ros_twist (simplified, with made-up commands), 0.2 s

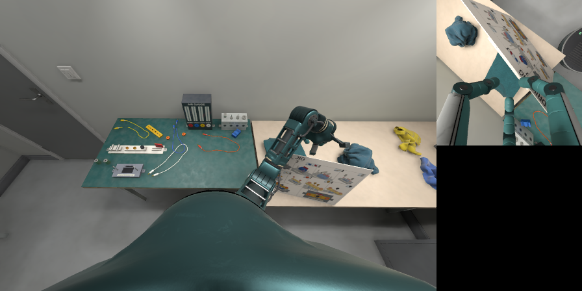R 425 -450 1182, 4 -34 -94, -1 94 -35, 40, tips 0 -29 152, 25 14 152, -24 14 153. Base. Camera 100 -5 1717, 55 -4 -83, -7 -100 0

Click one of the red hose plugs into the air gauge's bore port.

twist: {linear: {x: 0.034, y: 0.228, z: 0.011}, angular: {x: 0.23, y: -0.48, z: -0.33}}
gripper: {position: 0.027}
thumb: {thumb_x: 0.000, thumb_y: 0.022, thumb_z: -0.010}
index: {index_x: -0.032, index_y: -0.021, index_z: -0.015}
middle: {middle_x: 0.032, middle_y: -0.016, middle_z: -0.020}
cmd_vel: {linear: {x: 0.000, y: 0.000}, angular: {z: 0.00}}
